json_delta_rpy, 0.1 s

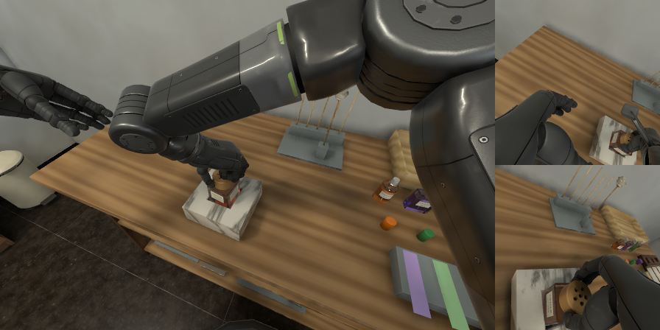R 456 26 114, 0 0 -100, 40 -92 0, 39, tips 15 20 124, 24 74 125, 6 74 125, -10 43 56, -22 42 51. L 467 238 269, -13 -75 -64, -92 -15 36, 96, tips 15 12 123, 21 -106 124, 4 -106 125, -13 -107 122, -28 -104 102. Base. Head -4 36. Camera 166 -4 458, 69 -6 -72, -8 -100 2

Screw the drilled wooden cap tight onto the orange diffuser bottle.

{"right": {"rotation": {"roll": -0.1, "pitch": 0.0, "yaw": -0.3}, "grip": 0.25}}
